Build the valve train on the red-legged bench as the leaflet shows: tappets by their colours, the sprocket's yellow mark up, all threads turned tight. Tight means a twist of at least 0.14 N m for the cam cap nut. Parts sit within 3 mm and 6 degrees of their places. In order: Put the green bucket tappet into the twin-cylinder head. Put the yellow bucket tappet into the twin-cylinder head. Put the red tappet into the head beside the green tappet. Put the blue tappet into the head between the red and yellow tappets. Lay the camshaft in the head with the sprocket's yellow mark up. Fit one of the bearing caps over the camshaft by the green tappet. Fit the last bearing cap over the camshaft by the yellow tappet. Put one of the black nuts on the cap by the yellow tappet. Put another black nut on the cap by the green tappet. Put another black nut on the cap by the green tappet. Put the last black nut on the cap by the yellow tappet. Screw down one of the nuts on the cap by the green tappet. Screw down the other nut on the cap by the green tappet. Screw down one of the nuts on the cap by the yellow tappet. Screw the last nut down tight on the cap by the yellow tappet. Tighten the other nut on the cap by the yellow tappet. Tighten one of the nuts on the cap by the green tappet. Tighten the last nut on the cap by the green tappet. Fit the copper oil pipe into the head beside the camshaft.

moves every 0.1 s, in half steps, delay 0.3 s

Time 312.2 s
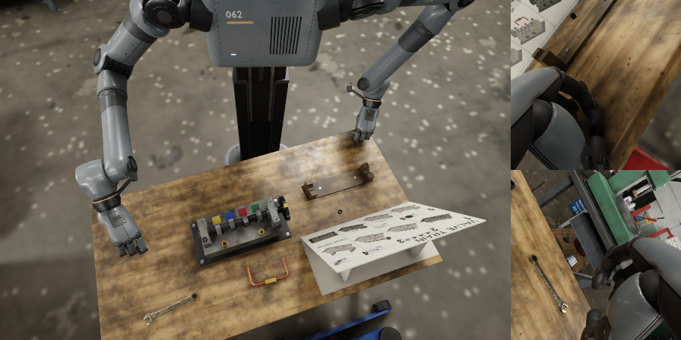C564 R419708285488591461564477427011t517527607i526566609m506544575r487540566e401664409 L604756407500600500516500599003t517470607i525443608m506456575r487460566e634623432

L500474500t501494498m500500497r500500497
L500468500i500507497m500500497r500500497
L500478500m500500497r500500497
hold
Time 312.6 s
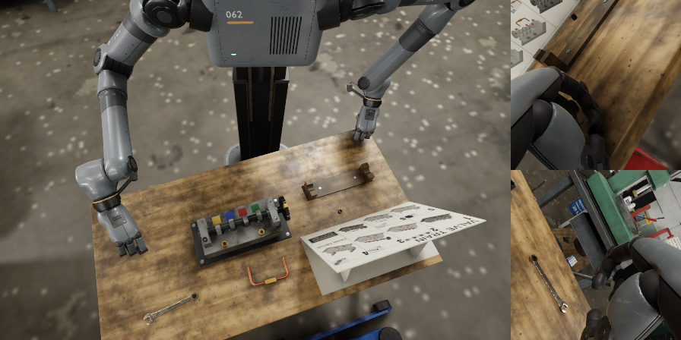C564 R419708285488591461564477427011t517527607i526566609m506544575r487540566e401664409 L604754407500600500516500599001t517468607i525444609m506456571r487460562e635620431

Lm500500497r500499498
L500500500
L500494500m500500497r500499498
L500468500
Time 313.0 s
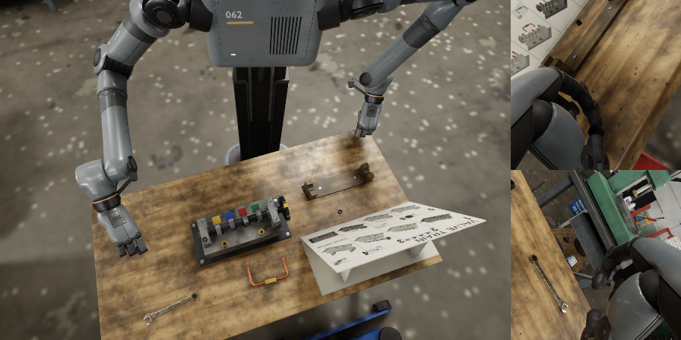C564 R419708285488591461564477427011t517527607i526566609m506544575r487540566e401664409 L604751407500600500516500599001t517468607i525444609m506456567r487459559e635617430

L500438500
L500412500500502500500m500499499r500499499
L498398500
L496388499
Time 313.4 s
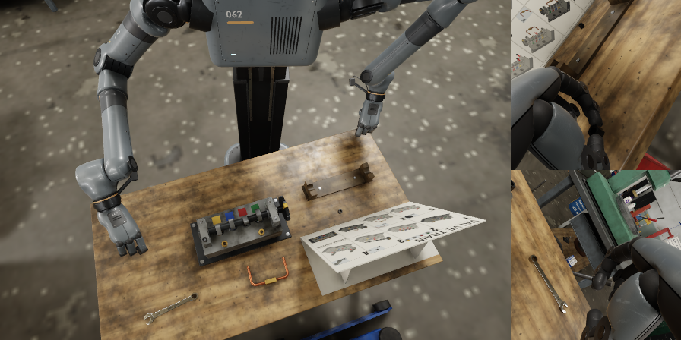C564 R419708285488591461564477427011t517527607i526566609m506544575r487540566e401664409 L604744407500600500516500599001t517468607i525444609m506456564r487458557e636611426

L498392500
L500432502
L500476500
hold
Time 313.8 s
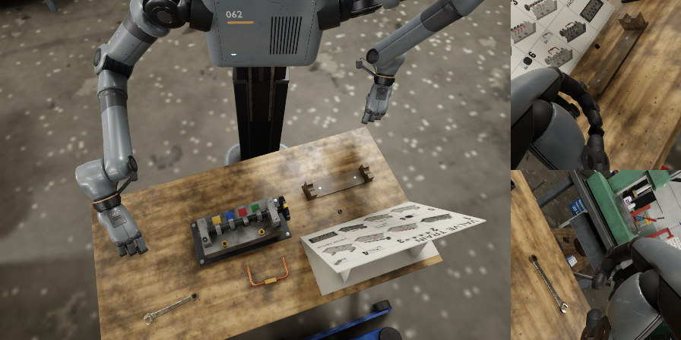C564 R419708285488591461564477427011t517527607i526566609m506544575r487540566e401664409 L604724407500600500517500599002t517468607i525444609m506455563r486457556e636596412

hold
hold
L500500500
L499502486496500499500
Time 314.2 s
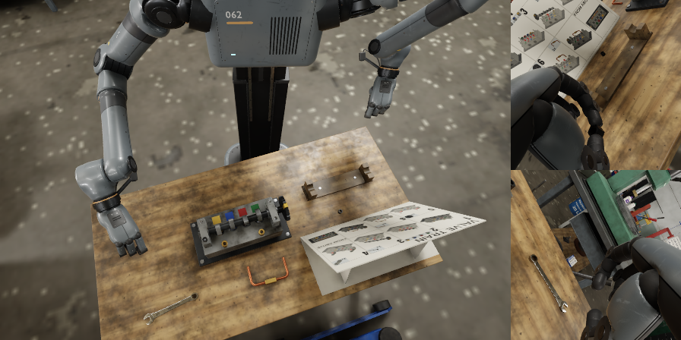C564 R419708286488591461564477427011t517527607i526566609m506544575r487540566e401664409 L604718407500600500517500599002t517468607i525444609m506455563r486457556e633589403

L497510463492498501500
L491516439484498501500
L480520421474496499500
L465520412467492500500
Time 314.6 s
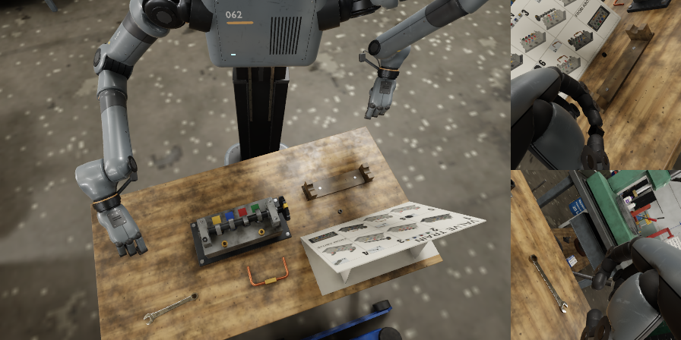C564 R419708285488591461564477427011t517527607i526566609m506544575r487540566e401664409 L604719403500600497516503599002t517468607i525444609m506455563r486457556e634590405

L451516414463490501500
L437510421463488501500
L424504425467486504500
L417500432470486507500
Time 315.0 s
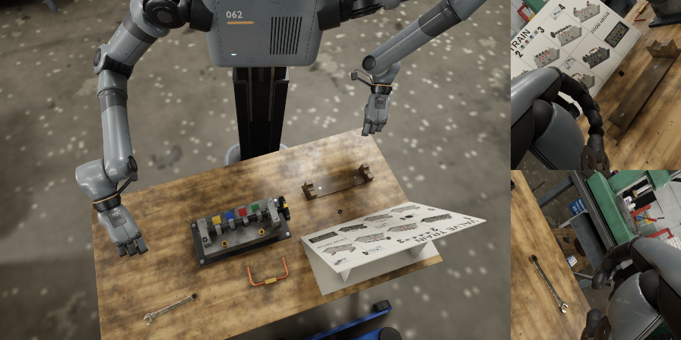C564 R419708285488591461564477427011t517527607i526566609m506544575r487540566e401664409 L597724385501597475511525596002t517468607i525444609m506455563r486457556e637601416

L410496435474486508500
L407494440482486507500
L404492444490486508500
L402490446496486509500e461600515
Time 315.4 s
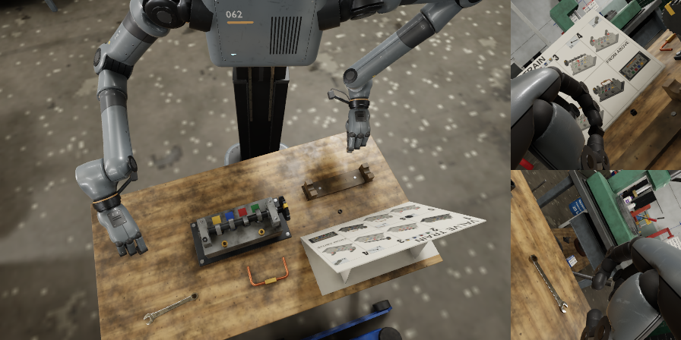C564 R419708285488591461564477427011t517527607i526566609m506544575r487540566e401664409 L582724370501590456501544590002t517468607i525444609m506455563r486457556e636617428

L400486445502484511500e455602504
L400484445508484510500e444604494
L402484446515486509500
L401482443521486508500
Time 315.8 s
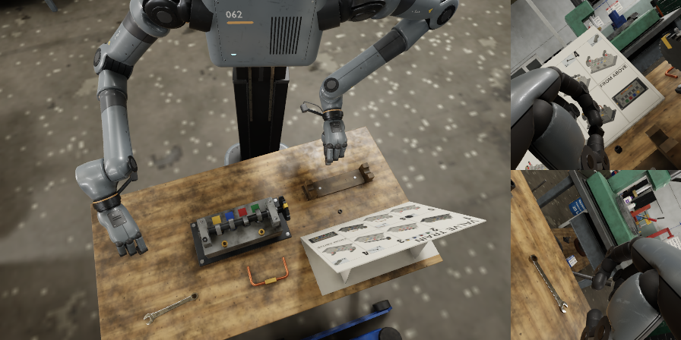C564 R419708285488591461564477427011t517527607i526566609m506544575r487540566e401664409 L559722356502587451487549586002t517468607i525444609m506455563r486457556e625646436

L401482441527486507500
L406482438531488506500
L412482435533488506500
L421484431536490504500
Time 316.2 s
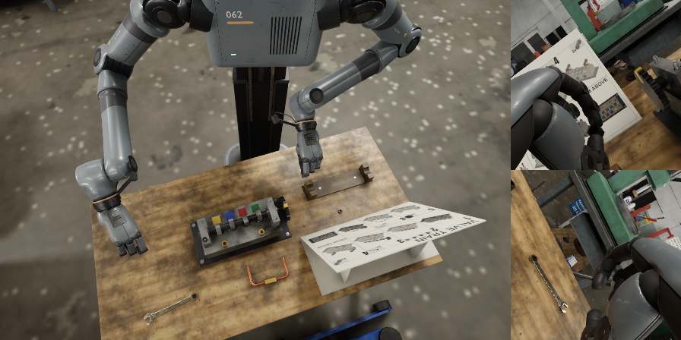C564 R419708285488591461564477427011t517527607i526566609m506544575r487540566e401664409 L538718345502593464475535590002t517468607i525444609m506455563r486457556e609668430

L428486426538492503500e379554415
L443494433532496502500e395532430
L464510451520498502500e434514451
L485516473508500501500
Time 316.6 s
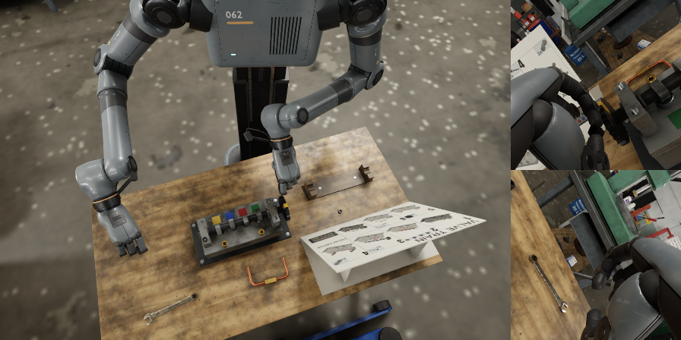C564 R419708285488591461564477427011t517527607i526566609m506544575r487540566e401664409 L522716333501599486468514594002t517468607i525444609m506455563r486457556e591681417

L496508491
hold
L502500500
hold
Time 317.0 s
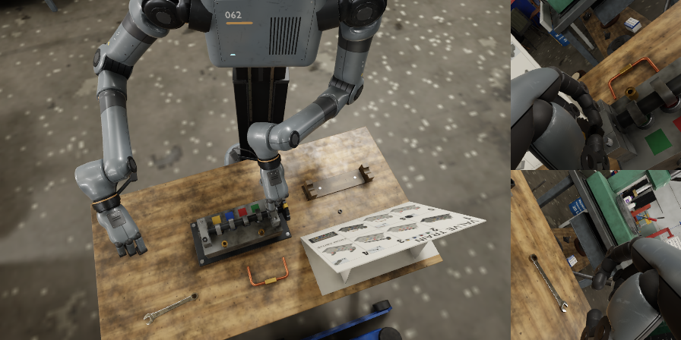C564 R419708285488591461564477427011t517527607i526566609m506544575r487540566e401664409 L515718324501600499466501594002t517468607i525444609m506455563r486457556e575686405

hold
L502510500500498498500
L506520503
L504516503500500498500
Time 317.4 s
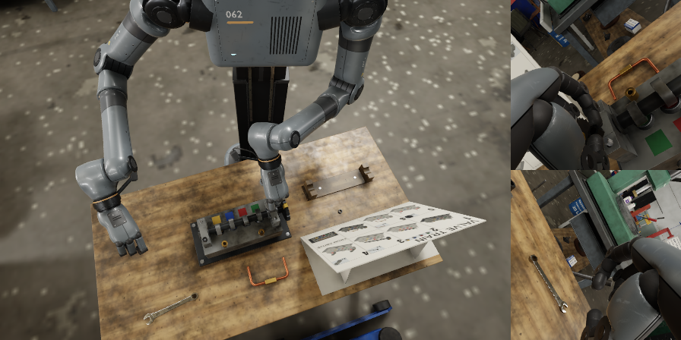C564 R419708285488591461564477427011t517527607i526566609m506544575r487540566e401664409 L515718324501600499466501594002t517468607i525444609m506455563r486457556e576686406

hold
hold
hold
hold
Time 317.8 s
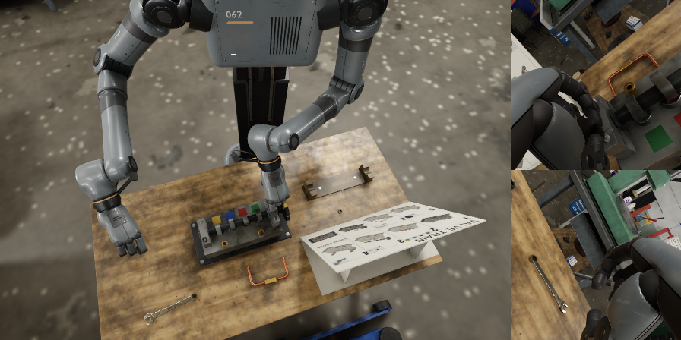C564 R419708285488591461564477427011t517527607i526566609m506544575r487540566e401664409 L516721324502600499466502594002t517468607i525444609m506455563r486457556e576686406

L500502502
L500504502
L500506502
L500506500
L500508500
L502510500
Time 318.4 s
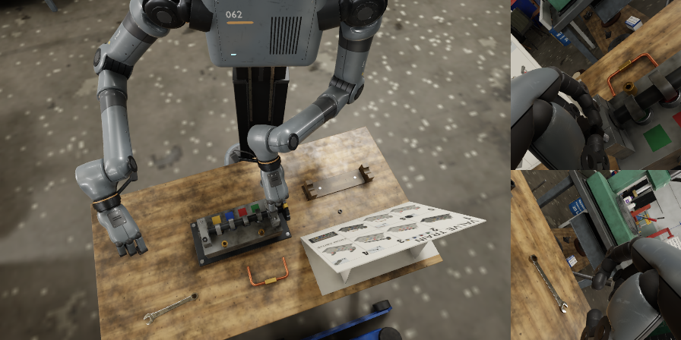C564 R419708285488591461564477427011t517527607i526566609m506544575r487540566e401664409 L516721324502600499466502594002t517468607i525444609m506455563r486457556e576686406

L502510500
L500506500
L500504500
L500506500
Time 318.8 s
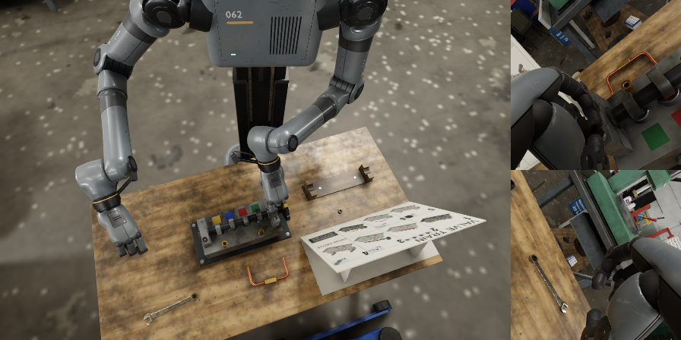C564 R419708285488591461564477427011t517527607i526566609m506544575r487540566e401664409 L516723324502600499466502594002t517468607i525444609m506455563r486457556e576686407

hold
hold
Lt502495499i500505497
Lt501498500i500502499
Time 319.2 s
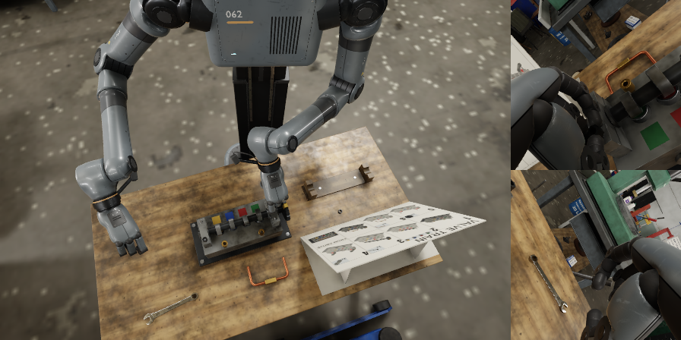C564 R419708286488591461564477427011t517527607i526566609m506544575r487540566e401664409 L516723324502600499466502594002t517468607i525444609m506455563r486457556e576686407

Lt500501500i500499500
Lt500501500
Lt500502500i500498500
Lt500503500i500497500
Lt500506500i501492500m500500502r500501502
Li501492500m500501505r500501505
Lt500502500m500502507r500503506
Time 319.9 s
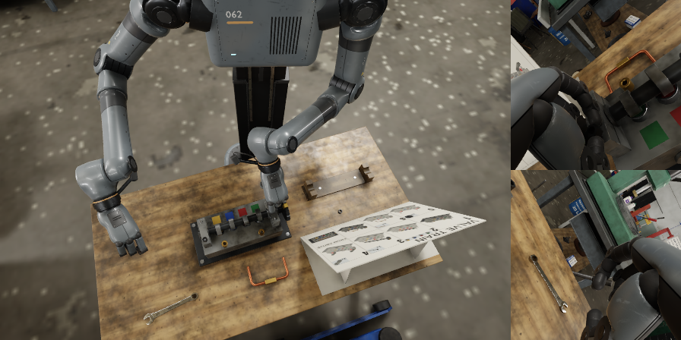C564 R419708285488591461564477427011t517527607i526566609m506544575r487540566e401664409 L516724324502600499466502594005t517470607i525443609m506455563r486457556e576686407

Lt500498500m500501508r500502506
L500496500m500500506r500501505
L500474500m500499504r500500504
L506452501498498502500t500500501i500499500
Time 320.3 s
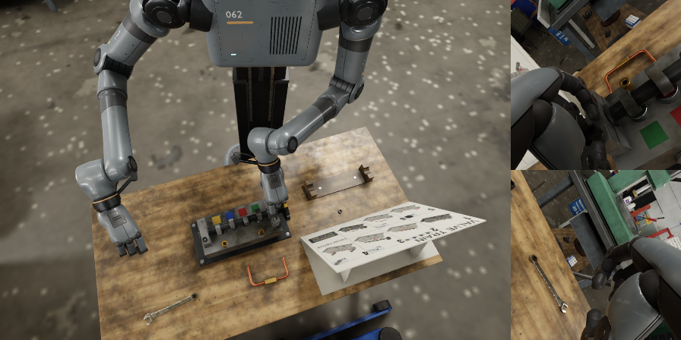C564 R419708285488591461564477427011t517527607i526566609m506544575r487540566e401664409 L516724324502600499466502594013t517475607i526435609m506457569r487460561e576686407

L530450501491488503500t500501500m500500501
L556462504485474505500e509498548
L568478504480464509500e499498573
L572490505477460512500e499494571
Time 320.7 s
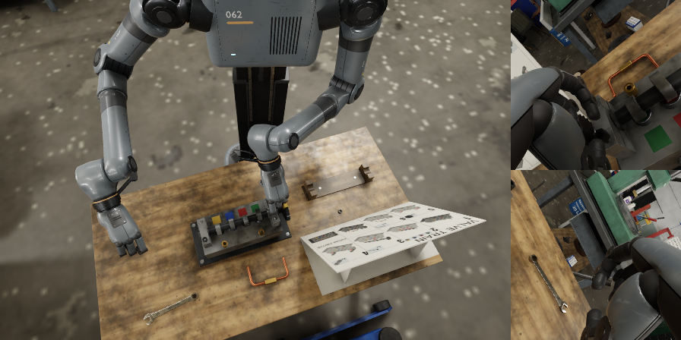C564 R419708285488591461564477427011t517527607i526566609m506544575r487540566e401664409 L517717324501600498464503593012t517473608i526434609m506456574r487460566e577685407

L572500505481458513500
L573506503486456512500
L575510501492454513500
L575516499496454511500e496496520
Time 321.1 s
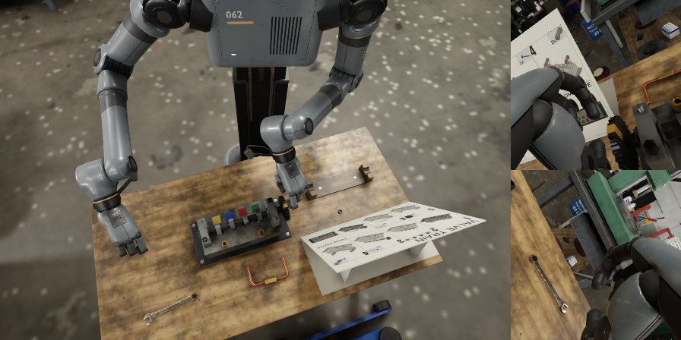C564 R419708286488591461564477427011t517527607i526566609m506544575r487540566e401664409 L531713325497599483441512580012t517474607i526433609m506456575r487460566e578684422

L575522499502454511500e493500505
L575526499508454510500e482504497
L573534499513454506500
L570540496517456505500
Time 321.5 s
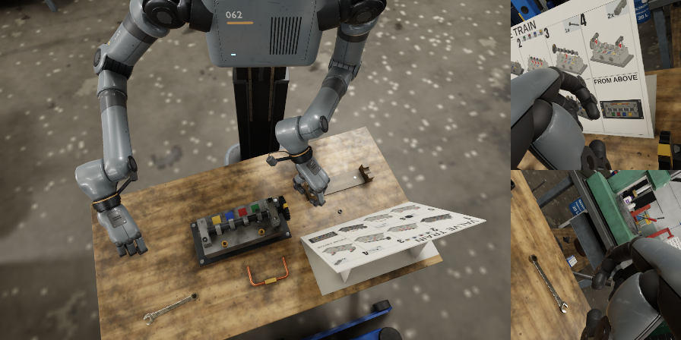C564 R419708285488591461564477427011t517527607i526566609m506544575r487540566e401664409 L547716325495597476417509555012t517474607i526433609m506456575r487460566e577683426

L570554496522458502500
L568566496522460500500
L560582497521466498500
L549592497517474497500
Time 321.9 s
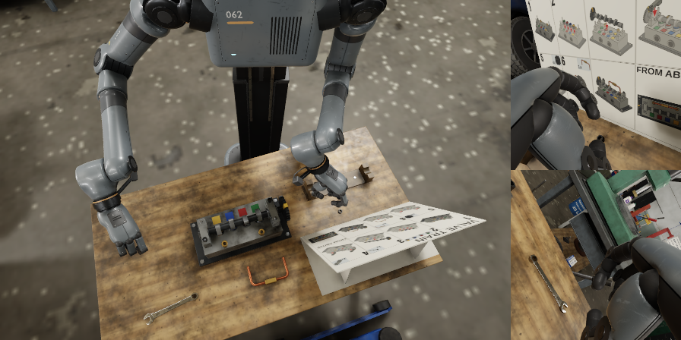C564 R419708285488591461564477427011t517527607i526566609m506544575r487540566e401664409 L563724325496599485403500524012t517474607i526433609m506456575r487460566e570685422

L533582498509484497500
L516562501502494498500
L506532501
L500510500500500500500
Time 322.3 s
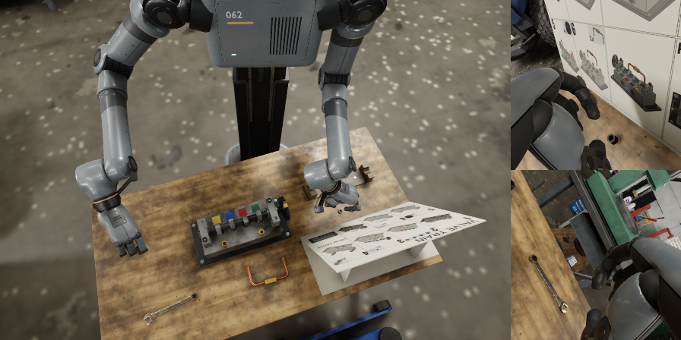C564 R419708285488591461564477427011t517527607i526566609m506544575r487540566e401664409 L575742324499600499400499502012t517474607i526433609m506456575r487460566e567686414

L500500500
hold
L502502502500498500500
L508522512500486500500
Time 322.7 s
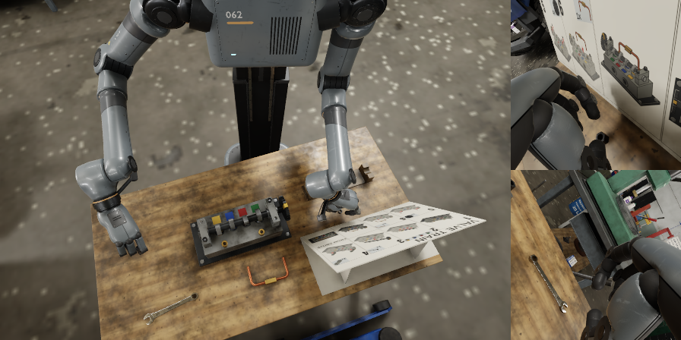C564 R419708285488591461564477427011t517527607i526566609m506544575r487540566e401664409 L576748324500600500400500500012t517474607i526433609m506456575r487460566e567686413

L515540519500474498500
L512542512500480498500
L505532505500490500500
L502518502
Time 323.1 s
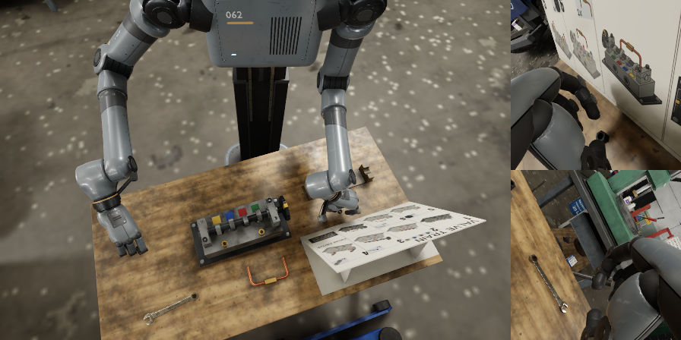C564 R419708285488591461564477427011t517527607i526566609m506544575r487540566e401664409 L577751326500600500400500493012t517474607i526433609m506456575r487460566e565686412

hold
hold
Lt501498500i500503500
Lt500496500i499505500
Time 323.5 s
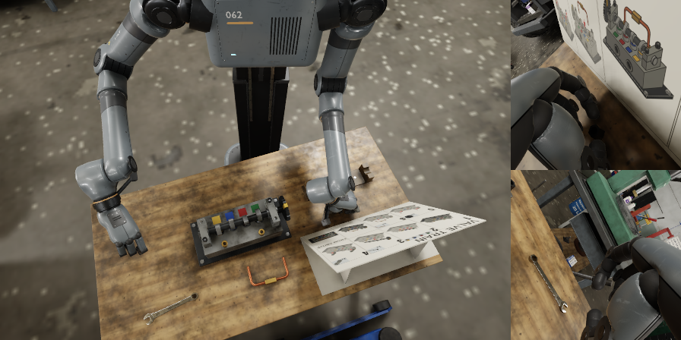C564 R419708285488591461564477427011t517527607i526566609m506544575r487540566e401664409 L579757327500600500401500486012t517474607i526433609m506456575r487460566e564686411

hold
Lt500497500i500505500
Lt500498500i499505500
Lt500498500i499505500
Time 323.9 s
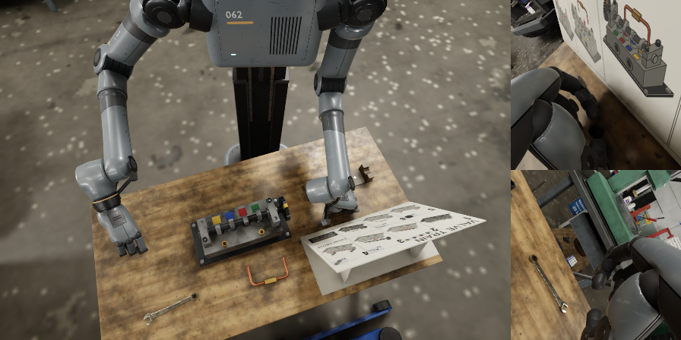C564 R419708285488591461564477427011t517527607i526566609m506544575r487540566e401664409 L579757327500600500401500486010t517473607i526436609m506456575r487460566e564686411

Lt500498500i499505500
Lt500497500i499505500
Lt501500500i500501499
Lt501498498i500503497m500500498r500499499
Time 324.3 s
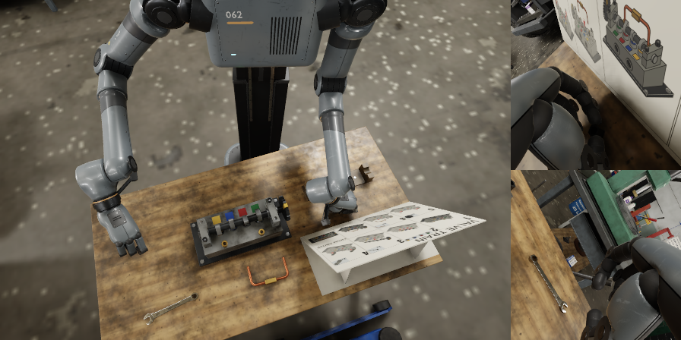C564 R419708285488591461564477427011t517527607i526566609m506544575r487540566e401664409 L579757327500600500401500486003t517469607i525442609m506456575r487460566e564686411

Lt501495497i500505496m500500497r500500497
hold
Lt501494498i500506497m500500497r500500497
L500492500t501494499m500500497r500500497
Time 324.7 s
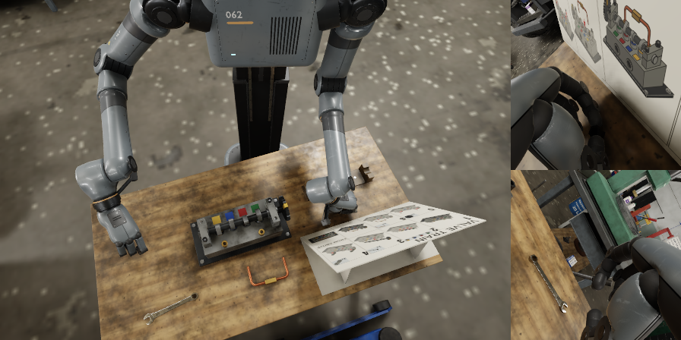C564 R419708285488591461564477427011t517527607i526566609m506544575r487540566e401664409 L579757327500600500401500486002t517469607i525444609m506456574r487460566e564686411

L500484500m500500497r500500497
L502474500m500500497r500500497e509500504
L502468500
L500478500m500500497r500499497
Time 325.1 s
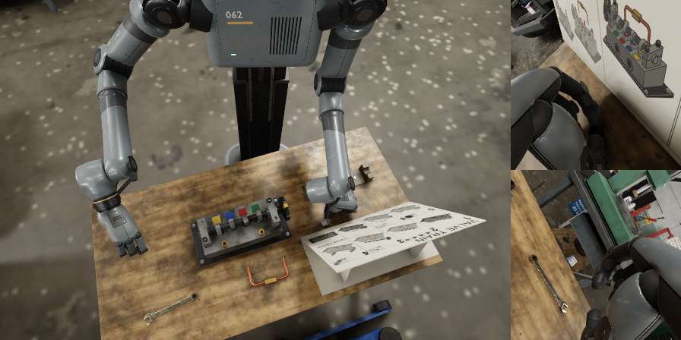C564 R419708285488591461564477427011t517527607i526566609m506544575r487540566e401664409 L579756327500600500401500486001t517468607i525444609m506456570r487460562e564686412

hold
Lm500500497
L500500500r500499499
L500496500
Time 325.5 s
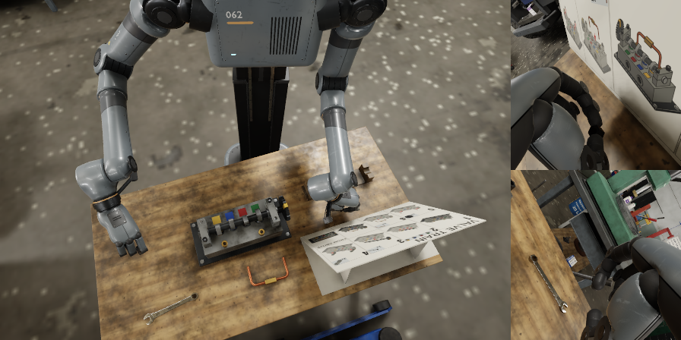C564 R419708285488591461564477427011t517527607i526566609m506544575r487540566e401664409 L579751327500600500401500486001t517468607i525444609m506456567r487459558e565686412

L496476499m500499499r500499499
L490452498500502500500
L479426494500508500500
L465410490500512500500
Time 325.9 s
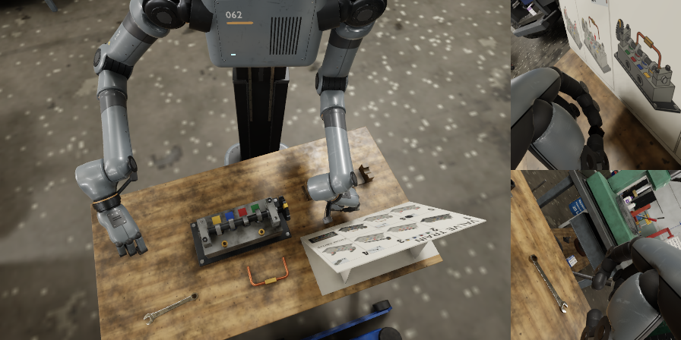C564 R419708285488591461564477427011t517527607i526566609m506544575r487540566e401664409 L579750327500600500401500486001t517468607i525444609m506456564r487458557e565686413

L448406484500520500500
L430408481500528500500e505500483
L415418476500536500500
L407432473502542498500
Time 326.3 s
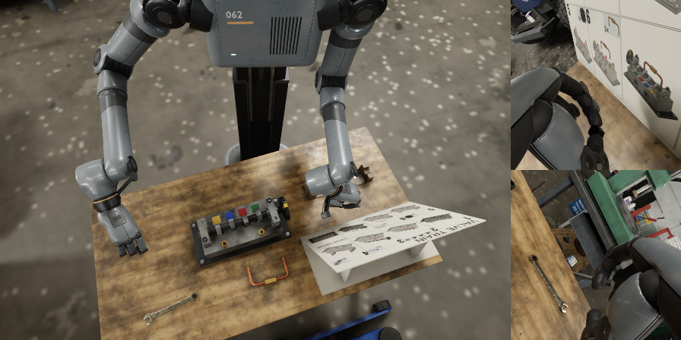C564 R419708285488591461564477427011t517527607i526566609m506544575r487540566e401664409 L573734326500600500400500493001t517468607i525444609m506455564r487458556e564686413

L399448472502544498500
L397462471500544500500
L396476471500546502500
L396486471500546502500
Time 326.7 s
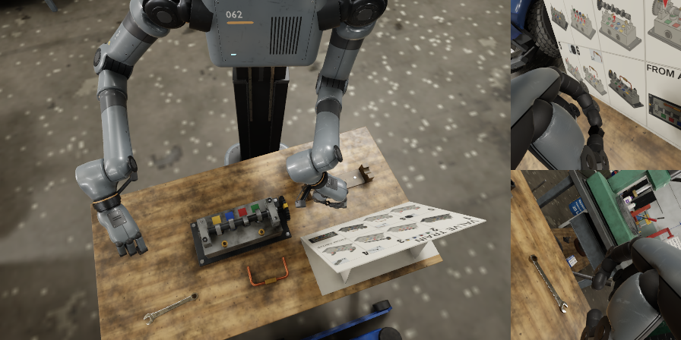C564 R419708285488591461564477427011t517527607i526566609m506544575r487540566e401664409 L555717320501600500402501520001t517468607i525444609m506455564r487458556e564686407

L397500471500544502500e486496463
L407512473500538500500e488494463
L434526482500526500500e497496471
L463534489500512502500e503498486
